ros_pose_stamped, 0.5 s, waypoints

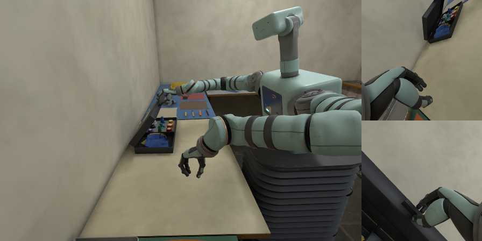R 637 -329 227, 62 -2 -79, 79 -2 62, 14, tips 13 26 105, 18 53 106, 3 53 105. L 472 275 162, 0 0 -100, -87 49 0, 22, tips 13 -22 104, 17 -57 105, 4 -57 105. Base. Camera 491 771 548, 2 -93 -38, -100 -1 -4
right_pose: {position: {x: 0.6365, y: -0.3290, z: 0.2273}, orientation: {x: 0.677, y: 0.660, z: 0.227, w: 0.235}}
right_gripper: {position: 0.0141}
right_thumb: {thumb_x: 0.0127, thumb_y: 0.0261, thumb_z: 0.1045}
right_index: {index_x: 0.0178, index_y: 0.0529, index_z: 0.1055}
right_middle: {middle_x: 0.0034, middle_y: 0.0527, middle_z: 0.1052}
left_pose: {position: {x: 0.4717, y: 0.2751, z: 0.1622}, orientation: {x: 0.504, y: -0.864, z: 0.000, w: 0.001}}
left_gripper: {position: 0.0218}
left_thumb: {thumb_x: 0.0131, thumb_y: -0.0222, thumb_z: 0.1044}
left_index: {index_x: 0.0175, index_y: -0.0566, index_z: 0.1054}
left_middle: {middle_x: 0.0038, middle_y: -0.0567, middle_z: 0.1055}
base: {forward: 0.0000, left: 0.0000, turn_left: 0.000}

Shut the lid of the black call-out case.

right_pose: {position: {x: 0.6103, y: -0.3287, z: 0.2059}, orientation: {x: 0.659, y: 0.645, z: 0.269, w: 0.278}}
right_gripper: {position: 0.0143}
right_thumb: {thumb_x: 0.0130, thumb_y: 0.0257, thumb_z: 0.1048}
right_index: {index_x: 0.0176, index_y: 0.0537, index_z: 0.1055}
right_middle: {middle_x: 0.0034, middle_y: 0.0529, middle_z: 0.1053}
left_pose: {position: {x: 0.4715, y: 0.2751, z: 0.1625}, orientation: {x: 0.504, y: -0.864, z: 0.000, w: 0.001}}
left_middle: {middle_x: 0.0039, middle_y: -0.0572, middle_z: 0.1055}
base: {forward: 0.0001, left: -0.0001, turn_left: 0.000}
